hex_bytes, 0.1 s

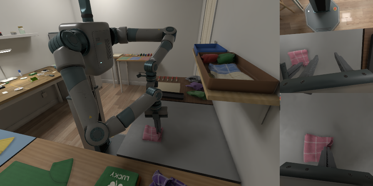R 84 594 625, 10 99 -2, 97 -11 -21, 2. L 57 499 815, 1 100 0, 21 0 98, 70. Camera 1377, -2 46 89, 100 5 0

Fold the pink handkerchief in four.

7FB8057FE8038087FFE78800800800800800800734
